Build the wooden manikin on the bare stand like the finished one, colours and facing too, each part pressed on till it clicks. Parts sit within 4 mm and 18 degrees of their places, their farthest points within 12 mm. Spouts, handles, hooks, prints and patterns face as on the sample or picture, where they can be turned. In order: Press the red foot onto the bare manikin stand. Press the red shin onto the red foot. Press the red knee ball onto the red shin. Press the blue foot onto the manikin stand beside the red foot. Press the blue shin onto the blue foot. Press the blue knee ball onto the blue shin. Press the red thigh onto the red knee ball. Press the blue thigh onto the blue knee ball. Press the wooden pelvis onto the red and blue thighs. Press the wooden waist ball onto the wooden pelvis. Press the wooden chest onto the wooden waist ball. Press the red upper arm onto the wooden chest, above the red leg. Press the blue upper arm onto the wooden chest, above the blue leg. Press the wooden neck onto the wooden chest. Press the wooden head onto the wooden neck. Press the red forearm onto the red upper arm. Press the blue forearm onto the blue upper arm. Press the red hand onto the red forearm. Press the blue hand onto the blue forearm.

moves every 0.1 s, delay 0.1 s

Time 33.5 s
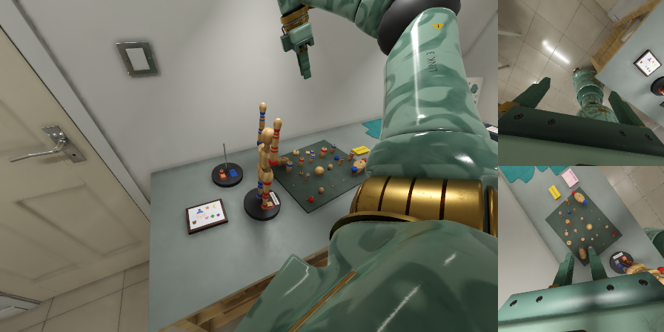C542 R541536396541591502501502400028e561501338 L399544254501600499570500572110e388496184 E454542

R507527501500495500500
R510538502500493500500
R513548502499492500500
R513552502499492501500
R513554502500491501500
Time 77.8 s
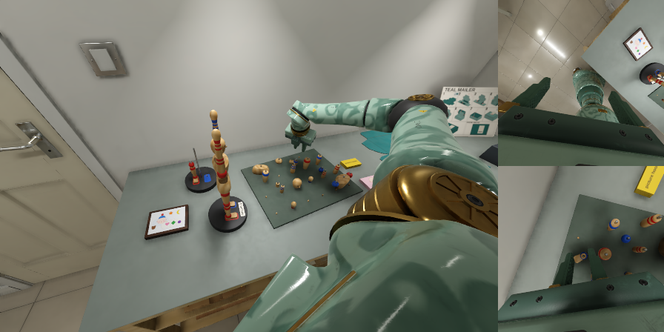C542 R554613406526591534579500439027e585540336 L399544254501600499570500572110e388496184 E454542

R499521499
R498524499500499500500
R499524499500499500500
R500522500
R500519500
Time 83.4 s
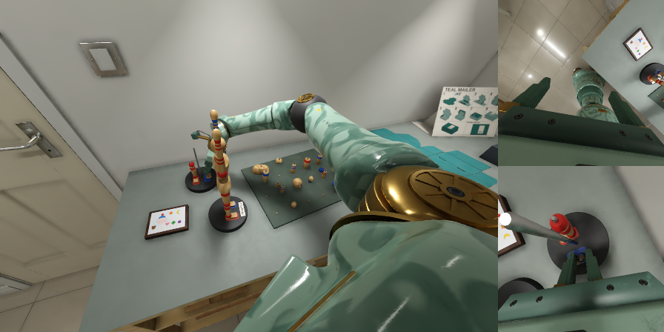C542 R451624381458591499497499600018e533545351 L399544254501600499570500572110e388496184 E454542

R498507500
R500507500
R500508500
R500507500
R499509500
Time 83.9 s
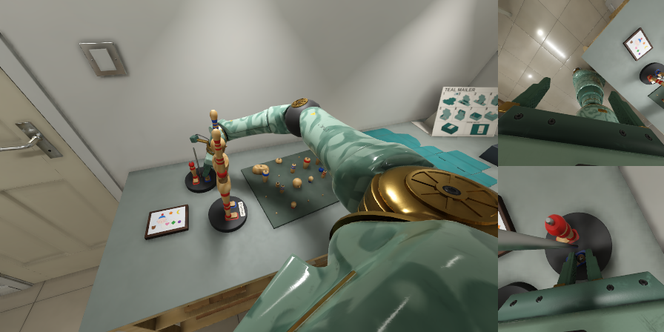C542 R450628382458591499496500600018e530548351 L399544255500600499570500572110e388496184 E454542

R499511500
R499512500
R499513500
hold
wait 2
R500506500
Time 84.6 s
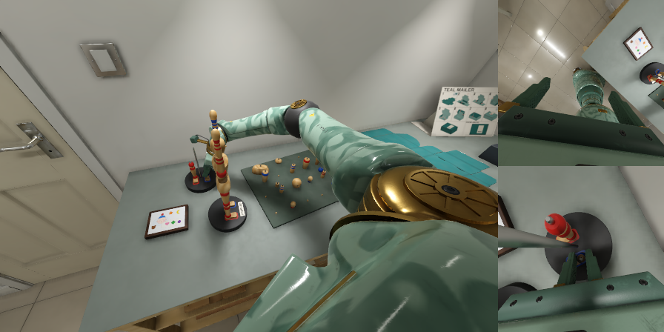C542 R449628382458591499497500600018e530548351 L399544255500600499570500572110e388496185 E454542

R501502500
R501500500
hold
hold
hold
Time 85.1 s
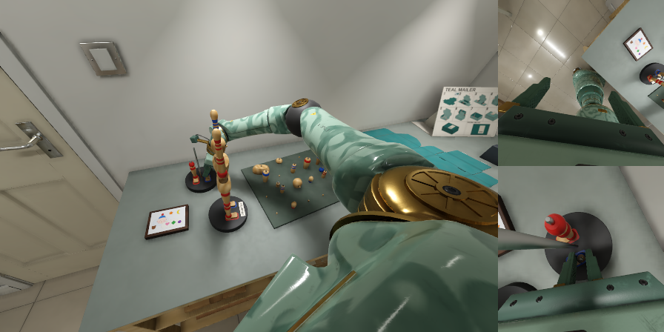C542 R450628381459591499496500600018e531548351 L399544254501600499570500572110e388496184 E454542

R500500500500500500512
hold
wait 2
R501499499
R502493499
R505487501500501500500
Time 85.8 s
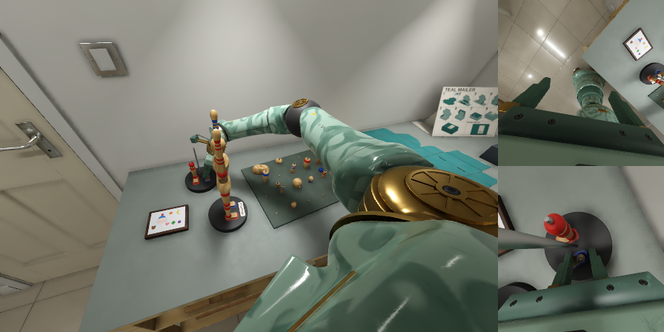C542 R450628381459591499496500600030e531548350 L399544254501600499570500572110e388496184 E454542

R520483504500504500500
R537484506500506500500
R550488508500509500500
R555492509499510500500
R557494510499510500500
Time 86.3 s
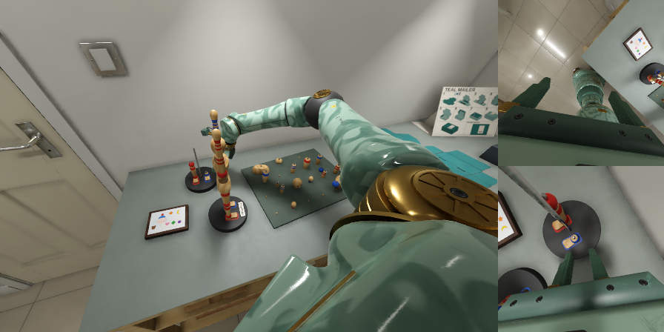C542 R463621384459591503505499600030e545542351 L399544254501600499570500572110e388496184 E454542

R558495510500510500500e547493490
R557495511500510500500
R558496510499510500500
R557496510499510499500
R556495510500510499500
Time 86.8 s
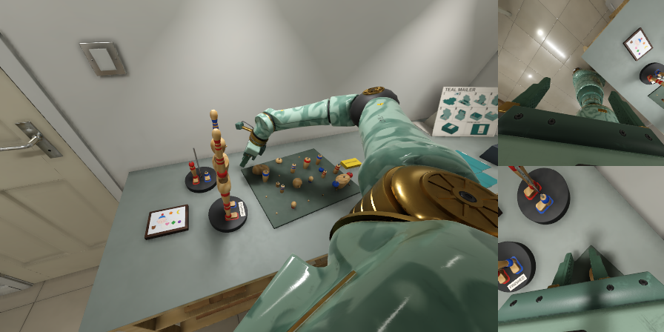C542 R490618388459591509522500598030e570540345 L399544254501600499570500572110e388496184 E454542

R556495510500510500500
R558495511500510500500
R557496510499510500500
R558496511500510500500
R557496511500510500500
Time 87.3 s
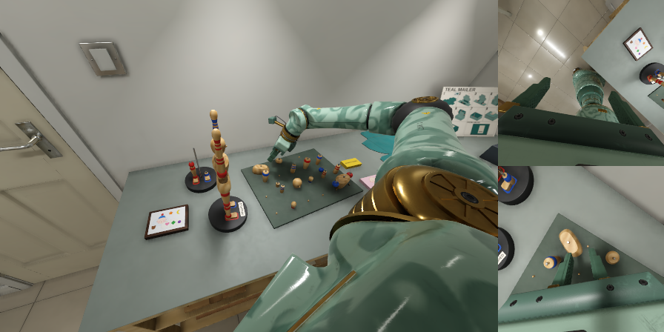C542 R524615394462591517541500591030e589541333 L399544254501600499570500572110e388496184 E454542

R558495511500511499500
R557495510499511499500
R556496510500510500500e514504483
R557496511500510500500e512505485 Le499501500
R556496511500510500500e509504488
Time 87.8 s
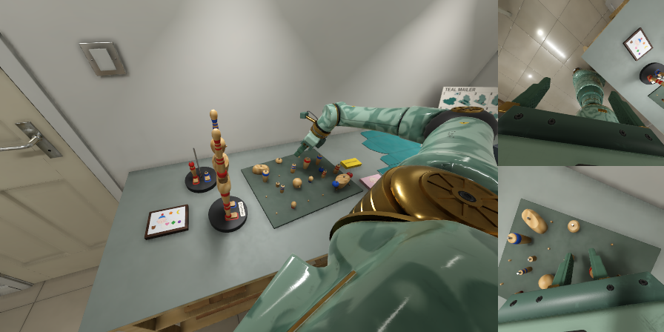C542 R554613400466591523557500582030e599541323 L399543254501600499570500572110e388496184 E454542

R549498509500509500500
R541502507500507499500
R527504505500505499500
R515505503500503500500
R506504501
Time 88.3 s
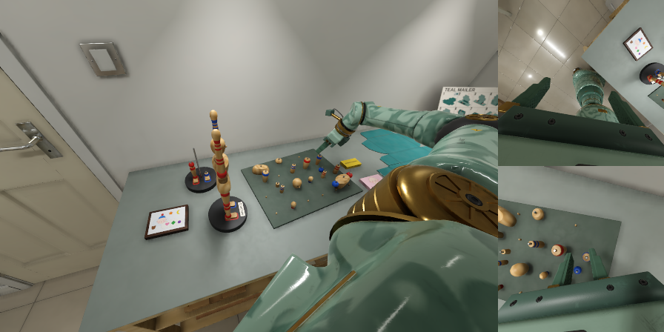C542 R576613404470591528568500573030e601543319 L399544255501600499570500572110e388496184 E454542

R502501501
hold
hold
hold
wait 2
R499500499
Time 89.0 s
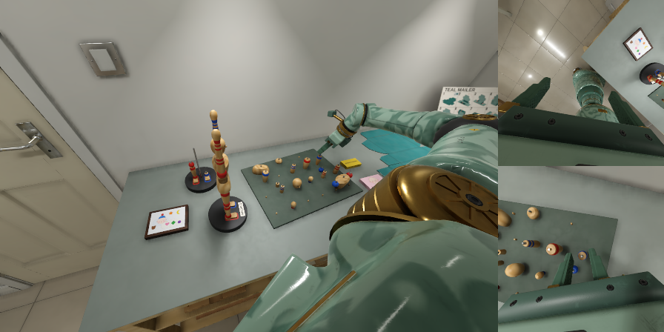C542 R579614404470591528569500572030e601543320 L399544255501600499570500572110e388496184 E454542

hold
hold
hold
R501504498
R502509497
R502516498
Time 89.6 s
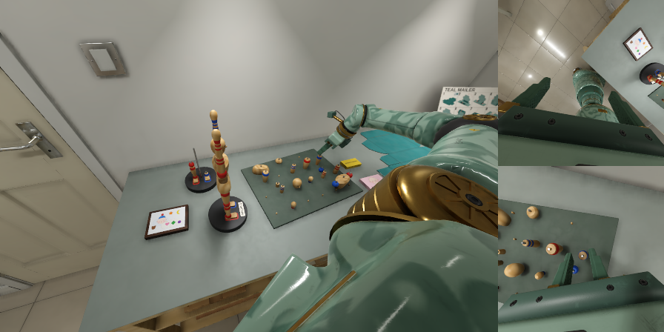C542 R579615404470591528569500572030e601543320 L399544255501600499570500572110e388496184 E454542

R501519499
R500516499
R500511500
R500505500
hold
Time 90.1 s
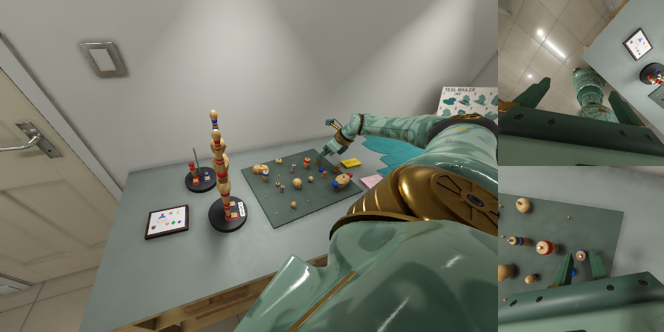C542 R579623403470591528569500572030e600544322 L399544255501600499570500572110e388496184 E454542

hold
R501499499500500500470
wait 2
R500500500
R500499500
R500493500
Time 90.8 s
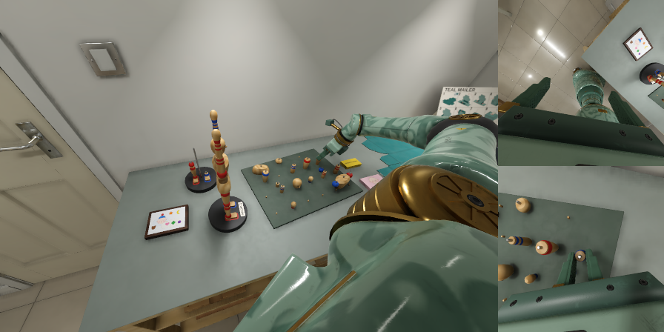C542 R579623403470591528569500572019e600544322 L399544255501600499570500572110e388496184 E454542

R497486500
R483482504500497500500
R467481508500494500500
R454485511500492499500
R447491512500491499500
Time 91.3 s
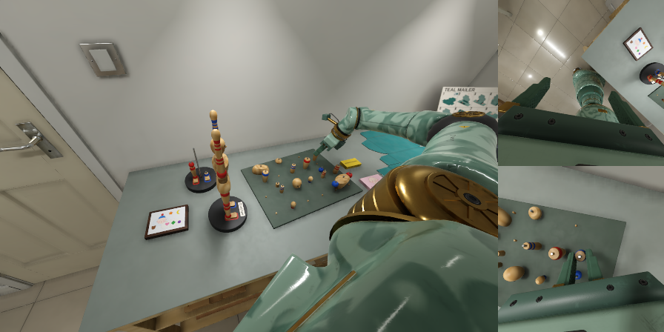C542 R572617405469591527566500575019e599543323 L399544255500600499570500572110e388496184 E454542

R444495510500490500500
R442495507500489501500
R442495502500489501500
R442495498500490500500
R442495493501490500500
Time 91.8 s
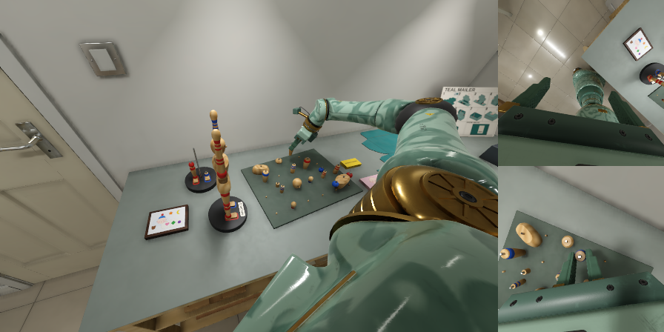C542 R543614410465591520551500586019e587541334 L399544255500600499570501572110e388496184 E454542

R443495489501489500500e479494515
R444496484500489500500
R445495482500490500500
R446496479500490500500
R447495478500490500500
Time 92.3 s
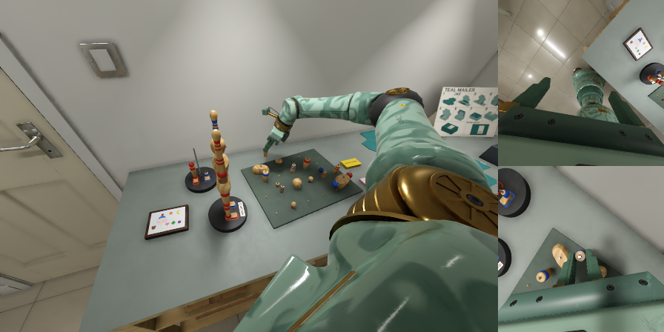C542 R513612404462591514534500594019e576539342 L399544255500600499570501572110e388496184 E454542

R447496477500490500500
R446496477500490501500e471493511
R446495478500490501500
R446495479500490500500
R447496478500490500500
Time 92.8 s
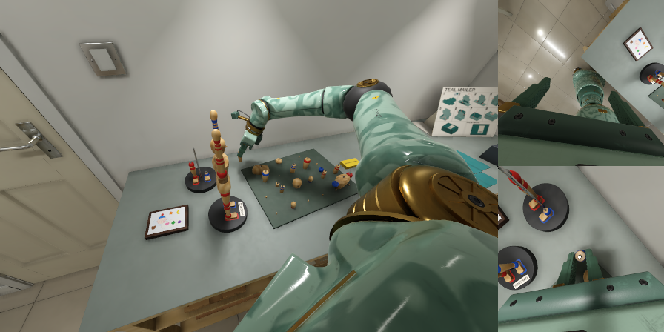C542 R484610393460591507517500599019e561536348 L399544255500600499570501572110e388496184 E454542

R448496479500490500500
R454498481500491500500
R462501484500493501500
R475504489500496501500
R486506494500497500500
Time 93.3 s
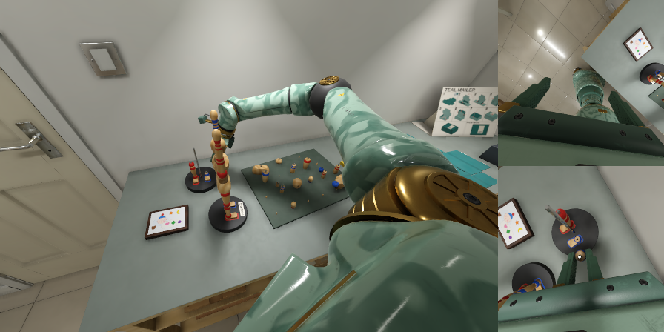C542 R459609383460591500500500600019e542536351 L399544255501600499570500572110e388496184 E454542

hold
hold
hold
hold
R500500500
hold
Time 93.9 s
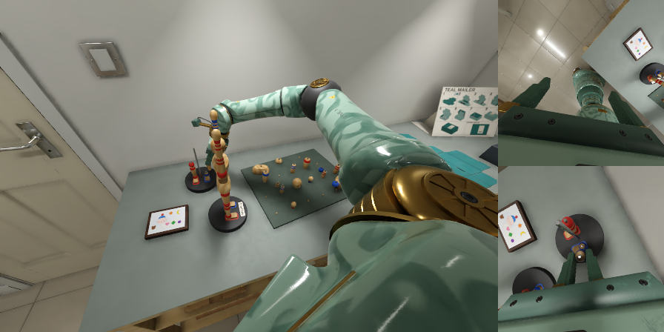C542 R455611381460591499498500600019e539537351 L399544255501600499570500572110e388496184 E454542

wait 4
R501499499
hold
hold
hold
R497500500
R493502500
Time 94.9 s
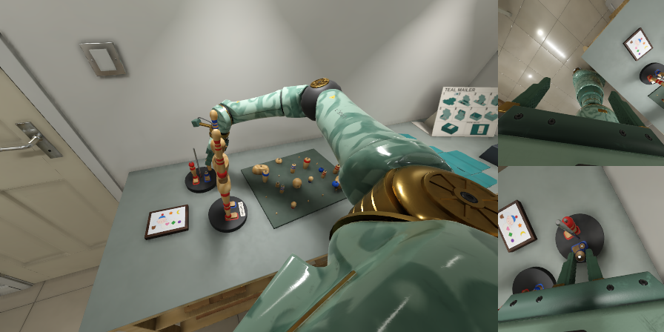C542 R455611381460591499498500600019e539537351 L399544255501600499570500572110e388496184 E454542

R490505500501500501500
R490507499
R493506500
R497506500
R500507500
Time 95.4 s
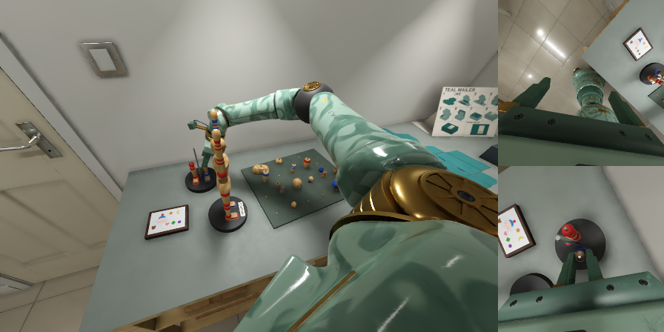C542 R451614381459591499498500600019e535539351 L399544255501600499570500572110e388496184 E454542

R501508500
R500508500
R499507500
R499509500
R499509501
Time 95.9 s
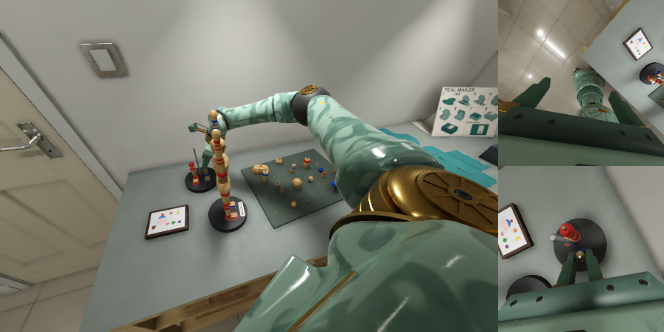C542 R451616382458591499498500600019e534540352 L399544255500600499570500572110e388496185 E454542

R499509500
hold
hold
R501505500
R501501500
R501501500
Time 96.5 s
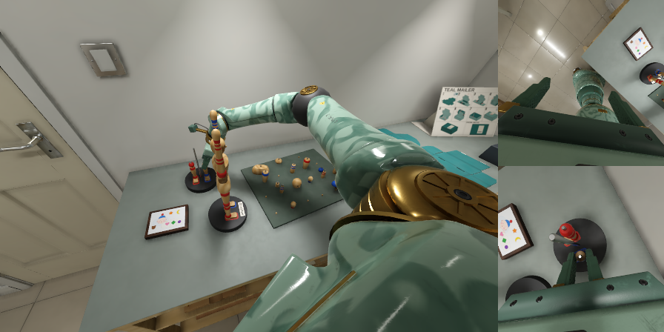C542 R451616382458591500498499600019e534540352 L399544255501600499570500572110e388496185 E454542

R501500499500500499500
hold
hold
R501500500500500500511
hold
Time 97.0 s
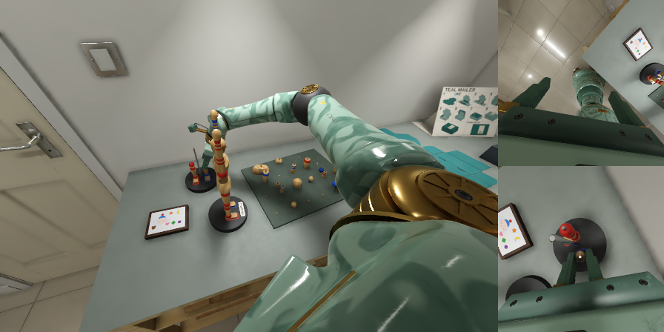C542 R451616381459591500498499600019e534540351 L399544254501600499570500572110e388496184 E454542

hold
R500500499
R500499499
R500493499
R503485500
R518482502500504499500e519485500
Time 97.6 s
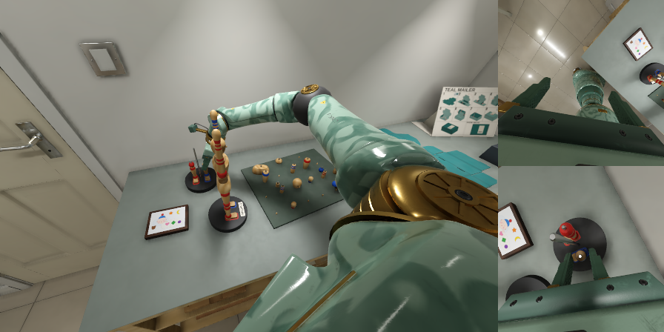C542 R451616381459591500498499600030e534540351 L399544254501600499570500572110e388496184 E454542

R536483503499508499500e533484500
R550489504499511499500
R556495504500513499500
R559498505500514498500
R559499505499514498500
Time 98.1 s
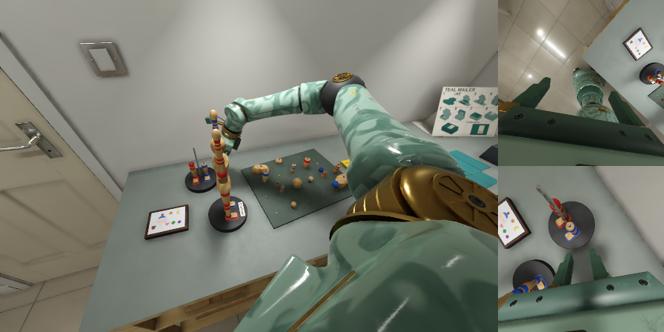C542 R466609383460592505510499599030e553534350 L399544254501600499570500572110e388496184 E454542

R559500505499513498500
R559500505499513498500
R559500505499514499500
R558500505499514499500
R559500505499514498500
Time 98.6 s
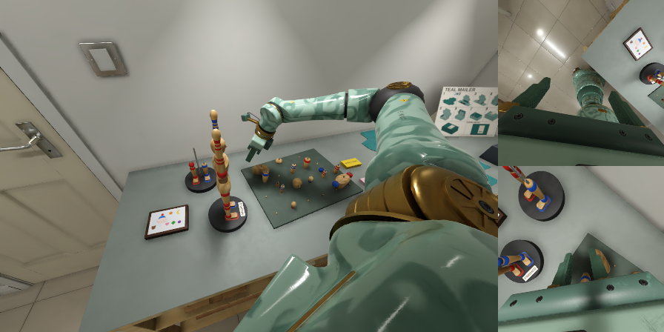C542 R500608386465593514537500593030e578537341 L399544254501600499570500572110e388496184 E454542

R559500505499513498500
R559501505499513498500
R559503505499514499500
R558505506499514499500
R558508506499514498500
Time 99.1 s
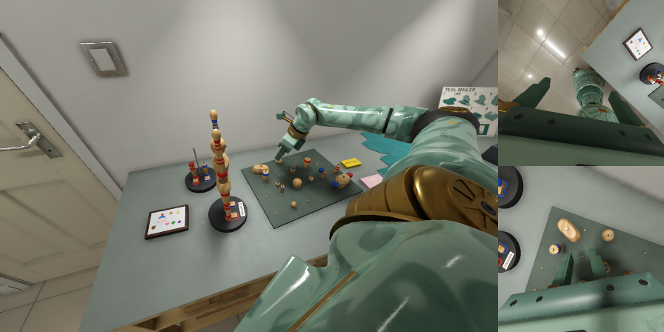C542 R531609388471594521558500581030e596543326 L399544254501600499570500572110e388496184 E454542

R558511506499514498500
R557512506499514499500
R557514505499514499500e511507482
R554516505499513499500e508508486
R547517504499511499500e505508490
